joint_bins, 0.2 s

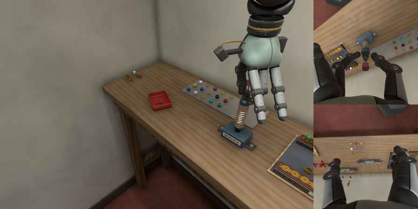R joints -25 128 15 103 -67 29 33, 477 -467 256, 0 0 -100, 0 100 0, 126, tips 0 -75 145, 23 74 147, 0 74 147, -23 74 147. L joints 103 3 -115 62 -74 23 24, 629 32 157, 0 0 -100, 58 81 0, 25, tips 0 22 145, 23 -102 130, 0 -21 147, -23 -100 132. Torso joints 789. Base. Camera 220 -122 442, 50 61 -61, 74 -67 -7

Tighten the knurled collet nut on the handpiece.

128 128 128 128 128 128 128 255 128 128 128 128 128 128 128 128 128 128 128 128 127 128 129 128 127 126 215 50 128 128 128 128 128 128 128 128 128 128 127 127 128 128 128 128
